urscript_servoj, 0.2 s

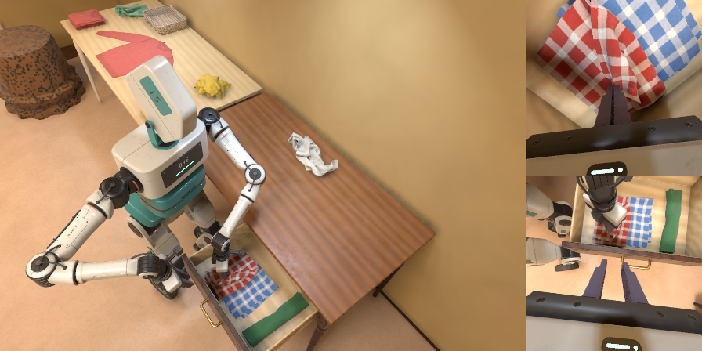R joints 76 82 -78 126 -82 71 -30, 371 -261 873, 10 35 -93, 95 -30 -1, 30. L joints 71 -5 -113 75 -108 61 128, 388 -88 631, 6 -6 -100, 64 -76 9, 2. Torso joints 304. Base. Camera 876 -538 2118, -36 53 -77, 80 60 3
servoj([1.3261, 1.4260, -1.3670, 2.1925, -1.4254, 1.2341, -0.5316]) # right
rq_move(195) # right
servoj([1.2368, -0.0853, -1.9800, 1.3042, -1.8850, 1.0663, 2.2410]) # left
rq_move(250) # left
set_torso([0.304])
set_base([0.000, 0.000, 0.0000])

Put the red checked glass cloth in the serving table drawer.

servoj([1.2412, -0.0853, -1.9761, 1.3004, -1.8683, 1.0774, 2.2199]) # left
rq_move(255) # left
